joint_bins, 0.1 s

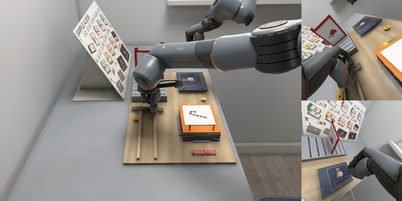R joints 72 78 -94 132 43 -84 125, 510 -241 140, -1 1 -100, 72 -69 -1, 0, tips 16 42 123, 24 53 125, 6 51 124, -13 41 61. L joints 73 21 -85 51 119 -44 -55, 644 -31 17, -1 -1 -100, -15 99 -1, 6, tips 17 -30 107, 25 -60 109, 6 -44 69, -13 -40 61. Torso joints 671. Base. Camera 551 816 582, 10 -84 -53, -99 -11 -1

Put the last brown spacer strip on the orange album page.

128 128 128 128 128 128 128 0 128 128 128 128 128 128 128 128 128 128 128 128 129 129 128 130 128 128 129 0 128 124 126 127 131 126 128 128 128 128 127 128 128 128 128 128
